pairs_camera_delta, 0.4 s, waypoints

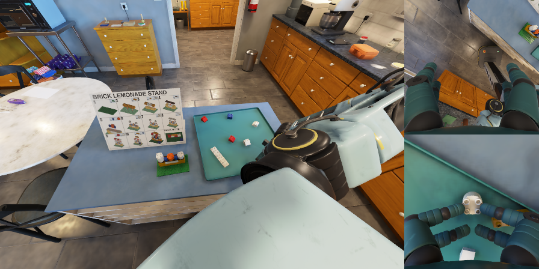R 324 130 696, 0 61 79, -78 49 -38, 20, tips 19 -17 109, 19 19 109, -19 12 106, -19 -10 106. L -465 113 14, 0 61 79, 75 -52 40, 112, tips 19 66 131, 19 -66 131, -19 -66 131, -19 66 131. Base. Head -41 52. Camera 646, 0 -61 -79

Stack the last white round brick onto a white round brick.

R: position x=-4 y=-11 z=-11 rotation rx=-0.1 ry=-0.6 rz=-0.8 grip=-15 thumb thumb_x=+0 thumb_y=+6 thumb_z=-3 index index_x=+0 index_y=-9 index_z=-5 middle middle_x=+0 middle_y=-2 middle_z=-2 ring ring_x=+0 ring_y=+3 ring_z=-2 | L: position x=+0 y=+0 z=+0 rotation rx=+0.0 ry=+0.1 rz=-0.1 | base forward=+0 left=+0 turn_left=+0.0 | head pan=+0.2 tilt=+0.0
